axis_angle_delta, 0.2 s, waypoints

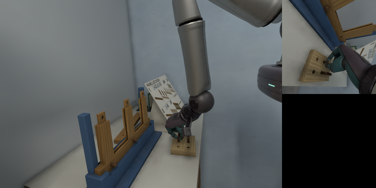R 423 -39 47, -9 -46 -89, 98 -19 0, 0, tips 15 37 124, 16 58 125, 6 44 67, -10 41 59, -21 40 54. Base. Camera 314 571 377, 39 -90 -21, -92 -38 -9

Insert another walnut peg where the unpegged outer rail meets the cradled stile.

position: 0.0 0.0 1.1; rotation: 0.69 -0.72 0.00 0.2; thumb: 0.1 0.8 -0.2; index: 0.1 -0.6 -0.2; middle: 0.0 0.0 -0.1; ring: -0.1 0.1 -0.1; little: 0.0 0.1 -0.1
base: 0.0 0.0 0.0
